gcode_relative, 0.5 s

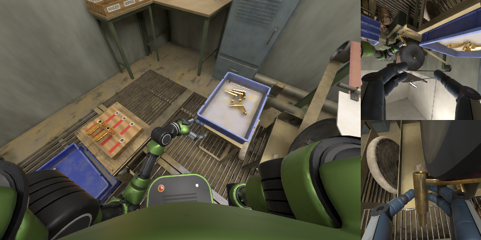R 186 -651 494, 48 -44 -76, -66 -75 1, 20, tips 0 -18 144, 12 20 146, -12 18 146. L 393 -148 694, -5 -94 -35, 100 -5 -3, 51, tips 0 34 145, 12 -33 146, -12 -33 146. Base. Head -4 58. Camera 100 -7 1284, 53 -4 -85, -7 -100 0

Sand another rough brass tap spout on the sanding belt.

T1 G91 G1 X-0.7 Y0.3 Z0.1 A0.0 B0.0 C0.0 S5.2
T2 G91 G1 X0.0 Y0.0 Z0.0 A0.0 B0.0 C0.0 S50.8
